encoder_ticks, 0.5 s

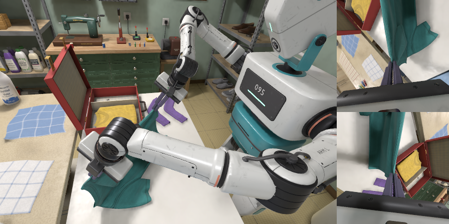R joints 125 32 -119 118 87 -82 30, 467 -199 189, 36 -30 -88, 68 -57 47, 3. L joints 99 17 -100 50 -75 62 -98, 707 93 188, 36 -30 -88, -68 56 -47, 4. Torso joints 343. Base. Camera 592 423 681, -22 -74 -63, -97 23 7
3467,2412,691,3390,3040,1111,2392,3,3175,2242,912,2616,1196,2758,931,4,343,0,0,2048

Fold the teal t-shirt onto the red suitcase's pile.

3468,2406,695,3396,3043,1108,2404,0,3187,2260,890,2647,1209,2744,940,0,344,0,0,2048
